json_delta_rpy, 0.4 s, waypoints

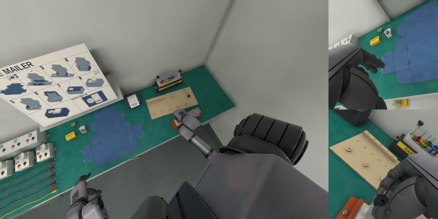R 289 -285 911, 0 2 -100, 94 -34 -1, 17, tips 15 31 124, 22 62 125, 5 63 125, -12 42 56, -28 40 51. L 381 349 1006, 0 0 -100, -100 0 0, 96, tips 15 12 123, 26 -105 124, 5 -106 125, -16 -106 122, -40 -102 103. Base. Camera 197 -41 1729, 24 -27 -93, -74 -67 0

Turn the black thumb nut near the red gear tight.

{"right": {"position": {"x": -0.1, "y": -2.2, "z": -0.1}, "rotation": {"roll": -1.0, "pitch": -0.2, "yaw": -4.6}, "grip": 0.20, "thumb": {"thumb_x": -1.0, "thumb_y": 0.0, "thumb_z": 0.0}, "index": {"index_x": 0.0, "index_y": 2.2, "index_z": -0.2}, "middle": {"middle_x": 0.0, "middle_y": 2.2, "middle_z": 0.1}, "ring": {"ring_x": 0.0, "ring_y": -1.0, "ring_z": 0.0}, "little": {"little_x": 0.0, "little_y": -1.0, "little_z": 0.0}}, "left": {"position": {"x": 0.1, "y": -1.2, "z": -0.4}, "rotation": {"roll": -0.1, "pitch": 0.0, "yaw": 0.0}}, "base": {"forward": 0.0, "left": -0.1, "turn_left": 0.0}}
